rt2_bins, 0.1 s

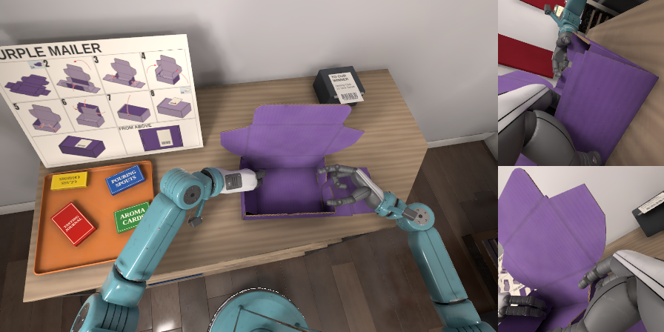R 472 -135 69, -3 99 -17, 100 4 4, 48, tips 26 3 124, 18 89 126, 6 44 73. L 520 71 33, 47 -21 -86, 3 97 -22, 32, tips 15 -26 124, 21 -72 125, 4 -72 125. Base. Camera 261 140 694, 40 -11 -91, -8 -99 8

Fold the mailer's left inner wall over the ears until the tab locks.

0 128 128 128 128 128 128 122 128 128 128 128 128 128 128 128 128 128 129 127 133 121 129 205 128 127 128 128 129 128 128 129 128 128 128 128
